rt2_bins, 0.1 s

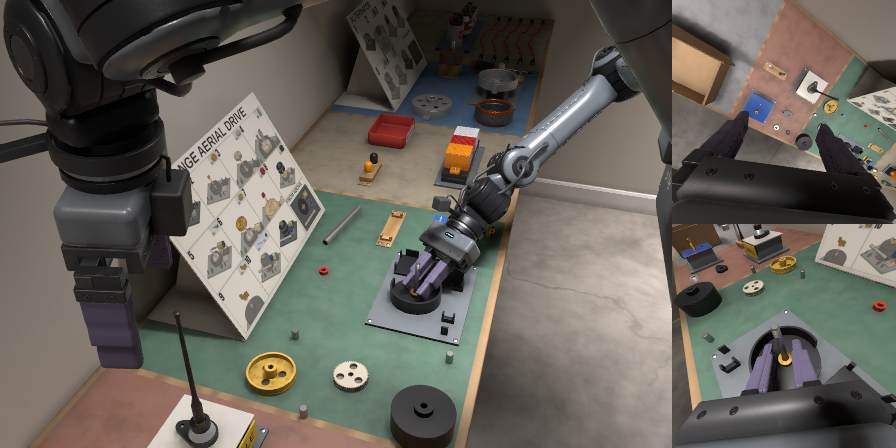R 407 -164 30, 43 73 -52, 86 -51 0, 24. L 525 392 436, 11 -5 -99, 33 -94 8, 94. Base. Camera 259 680 750, 28 -78 -57, -95 -33 -1

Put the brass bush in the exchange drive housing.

0 128 128 134 128 128 128 190 128 128 128 128 128 128 0 128 128 128
